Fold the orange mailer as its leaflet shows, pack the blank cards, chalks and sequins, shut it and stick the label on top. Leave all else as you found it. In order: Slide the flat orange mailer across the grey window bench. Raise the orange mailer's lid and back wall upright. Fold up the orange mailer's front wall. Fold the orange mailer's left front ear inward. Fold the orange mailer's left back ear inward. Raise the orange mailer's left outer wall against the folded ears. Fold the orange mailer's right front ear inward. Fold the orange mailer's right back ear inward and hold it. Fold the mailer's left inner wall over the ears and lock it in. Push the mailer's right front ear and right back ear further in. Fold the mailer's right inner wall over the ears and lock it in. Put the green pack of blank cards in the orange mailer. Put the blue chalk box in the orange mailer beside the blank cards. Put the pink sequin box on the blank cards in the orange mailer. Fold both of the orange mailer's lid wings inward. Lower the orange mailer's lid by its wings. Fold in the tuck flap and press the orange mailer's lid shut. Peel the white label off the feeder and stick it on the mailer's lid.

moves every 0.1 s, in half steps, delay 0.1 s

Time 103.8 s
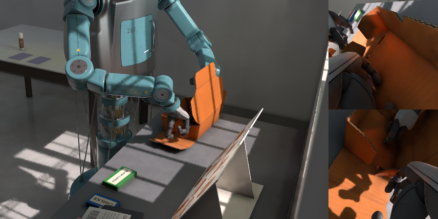C525 R520683582501598482574511567025t517519606i516575608m506543574e434625576 L545691626514599495548498588026t516482606i516425607m507456574e547633718

R503512537517496484500i500501500 Li498485505
hold
hold
hold
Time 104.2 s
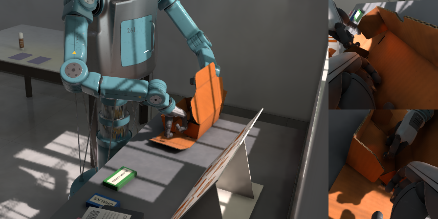C525 R521685587508599489573501568026t517519606i516576608m506543574e431627577 L545691626514599495548498588026t516482606i516425607m507456574e547632718

Ri500500499
hold
R502504497
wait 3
R514508516507498492500
R526514530517498484500
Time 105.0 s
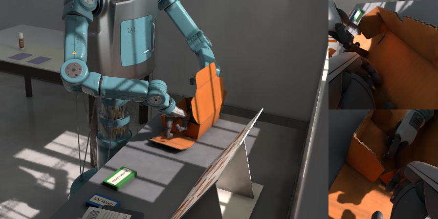C525 R521685587509599490573500569026t517519606i516575607m506543574e432627578 L545691626514599495548497588026t516482606i516425607m507456574e547632718

R534516532519496481500
R533512522518496483500i500500501
R523508512512498488500
hold
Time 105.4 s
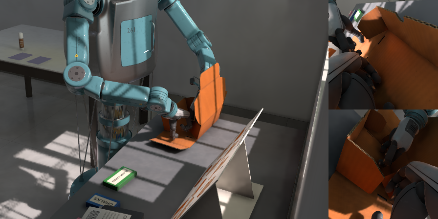C525 R528687594521598503570483569026t517519606i516575608m506543574e434631582 L545691626514599495548497588026t516482606i516425607m507456574e547632718

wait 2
R501502498
hold
Ri500500499
hold
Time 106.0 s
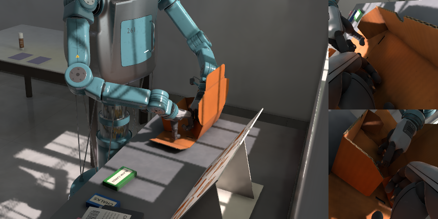C525 R529687594522597503570481569026t517519606i516575608m506543574e434631582 L545691626514599495548497588026t516482606i516425607m507456574e547632718

hold
hold
Li498486506
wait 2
Ri500500501
hold
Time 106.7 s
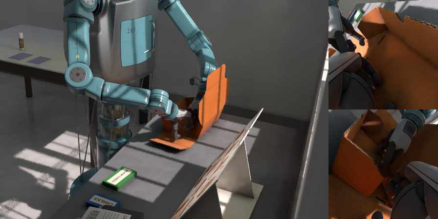C525 R529687594522597503570482569026t517519606i516575608m506543574e434631582 L545691626514599495548497588026t516482606i516425607m507456574e547632718

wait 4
R498502496499500502500
R483496485489502510500i500500499
R470492472482504517500 Li498485505
R467488461479504523500
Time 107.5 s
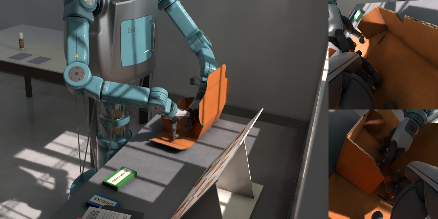C525 R525686592516599497572490569026t517519606i516575607m506543574e432629580 L545691626514599495548498588026t516482606i516425607m507456574e547632718

R473488456478504524500
R485488448478504524500
R490484447480504521500
R471470447485504517500
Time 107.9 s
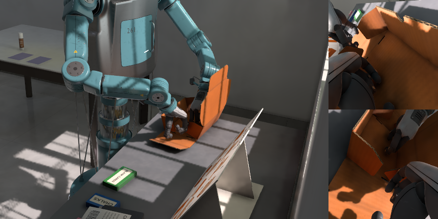C525 R520683581500598482573512567026t517519606i516575607m506543574e434624576 L545691626514599495548497588026t516482606i516425607m507456574e547632718

R447456456491502511500
R441452466499502506500
R451456477504506505500
R472472488517512503500
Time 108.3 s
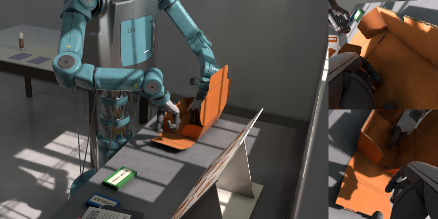C525 R509673574494598479574519564026t517519606i516575607m506543574e425618570 L545691626514599495548497588026t516482606i516425607m507456574e547632718

R490488497528516500500
R501496503533516499500
R504498505534518497500
R505500508533518496500
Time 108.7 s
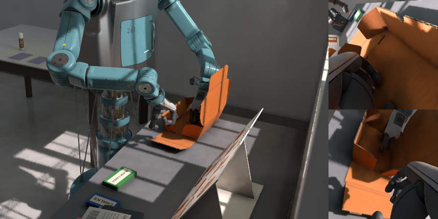C525 R507671576494600501582505558026t517519606i516575607m506543574e423618571 L545691626514599495548498588026t516482606i516425607m507456574e547632718

R505500508533518496500
R506500509533518496500
R505500510534518497500
R505500510534518497500
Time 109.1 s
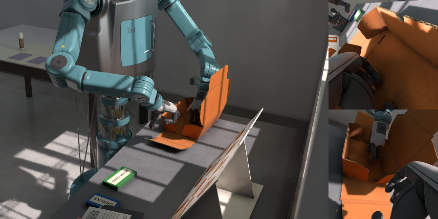C525 R508671579498597525588490546026t517519606i516575607m506543574e422621573 L545691626514599495548498588026t516482606i516425607m507456574e547632718

R504502509532518498500
R504502509532518498500
R505502510533518496500 Li498485506
R505502510534518497500
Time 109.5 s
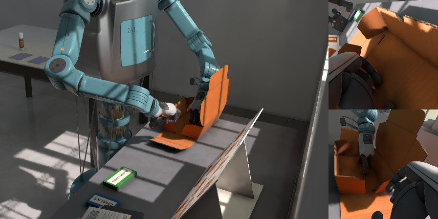C525 R509670582505589546593479531026t517519606i516575607m506543574e421624575 L545691626514599495548498588026t516482606i516425607m507456574e547632718

R505502510534518497500
R505502510533518496500
R503504511532518498500
R503504511532518498500
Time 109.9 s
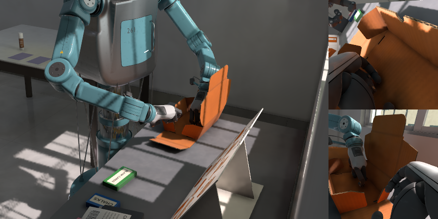C525 R510670586514575565595472512026t517519606i516575607m506543574e419628579 L545691626514599495548498588026t516482606i516425607m507456574e547632718

R504504512533518496500
R503504514534518497500
R503504514534518497500
R504504512533518496500e488516523
